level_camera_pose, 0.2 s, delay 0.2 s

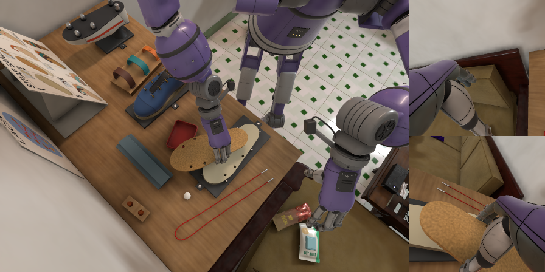R 80 733 276, -1 100 0, 38 0 -93, 85, tips 15 -3 125, 21 95 126, 4 98 125, -12 99 122. L 272 554 81, 0 100 0, 8 0 100, 96, tips 15 12 123, 21 -106 124, 4 -106 125, -13 -107 122. Base. Camera 814, 4 92 38, 100 -5 0
R520683319499600500538500407085t500500500i500500500m500500500r500500500 L568639270500600500508500600096t500500500i500500500m500500500r500500500 B500500500

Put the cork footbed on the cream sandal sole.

R536682323500600500570500428070t499515502i500493501m500495500r500498500
